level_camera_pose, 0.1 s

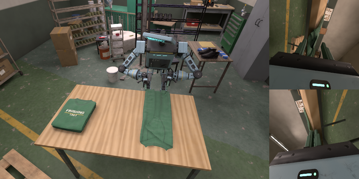R 134 1040 1215, 2 19 -98, 0 98 19, 5. L 376 1026 1240, -31 18 -93, -5 -98 -18, 50. Base. Camera 1045, 1 65 76, 100 -1 0
R533760554502519402500598519005 L594756560469518407495402482050 B500500500

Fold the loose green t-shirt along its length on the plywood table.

R533760554502519402500598519020 L594757560
